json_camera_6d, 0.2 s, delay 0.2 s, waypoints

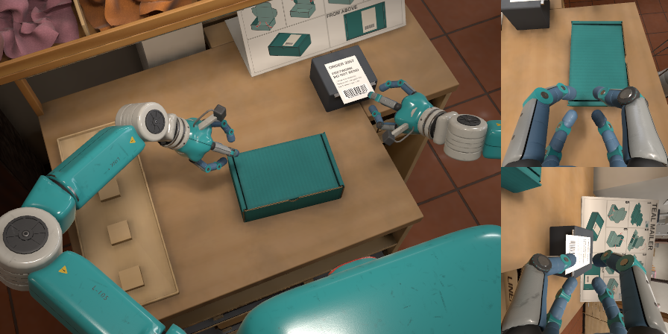R 270 -143 1218, -58 -41 70, 42 -89 -18, 32, tips 0 -23 123, 22 0 123, 0 22 123, -22 0 123. L -49 -35 1149, 64 19 75, 69 28 -66, 32, tips 0 23 123, 22 0 123, 0 -22 123, -22 0 123. Base. Camera 1168, -2 -45 -89
{"right": {"position": [0.270, -0.143, 1.218], "rotation": [-0.696, -0.186, -0.693, 0.417, -0.891, -0.179], "gripper": 0.032, "thumb": [0.000, -0.023, 0.123], "index": [0.022, 0.000, 0.123], "middle": [0.000, 0.022, 0.123], "ring": [-0.022, 0.000, 0.123]}, "left": {"position": [-0.049, -0.035, 1.149], "rotation": [0.334, -0.941, -0.042, 0.695, 0.277, -0.664], "gripper": 0.032, "thumb": [0.000, 0.023, 0.123], "index": [0.022, 0.000, 0.123], "middle": [0.000, -0.022, 0.123], "ring": [-0.022, 0.000, 0.123]}, "base": [0.000, 0.000, 0.000]}

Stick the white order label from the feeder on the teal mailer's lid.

{"right": {"position": [0.272, -0.145, 1.219], "rotation": [-0.700, -0.175, -0.692, 0.420, -0.885, -0.201], "gripper": 0.032, "thumb": [0.000, -0.023, 0.123], "index": [0.023, 0.000, 0.123], "middle": [0.000, 0.023, 0.123], "ring": [-0.023, 0.000, 0.123]}, "left": {"position": [-0.048, -0.035, 1.150], "rotation": [0.332, -0.942, -0.049, 0.695, 0.279, -0.663], "gripper": 0.032, "thumb": [0.000, 0.023, 0.123], "index": [0.023, 0.000, 0.123], "middle": [0.000, -0.022, 0.123], "ring": [-0.022, 0.000, 0.123]}, "base": [0.000, 0.000, 0.000]}
